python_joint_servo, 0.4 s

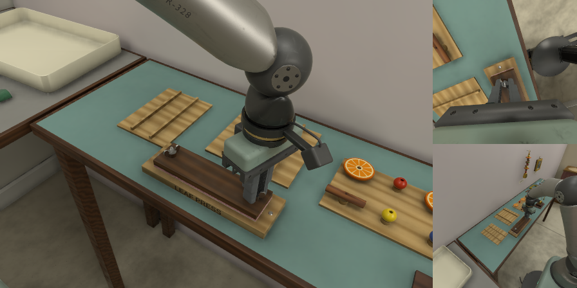R joints -8 26 -45 111 23 53 58, 442 -224 50, -1 0 -100, -96 29 1, 14. Torso joints 387. Camera 113 -354 455, 63 40 -66, 55 -83 3
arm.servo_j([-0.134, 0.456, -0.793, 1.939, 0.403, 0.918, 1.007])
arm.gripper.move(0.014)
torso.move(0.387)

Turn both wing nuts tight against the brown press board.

arm.servo_j([-0.157, 0.462, -0.825, 1.942, 0.425, 0.920, 1.131])
arm.gripper.move(0.001)
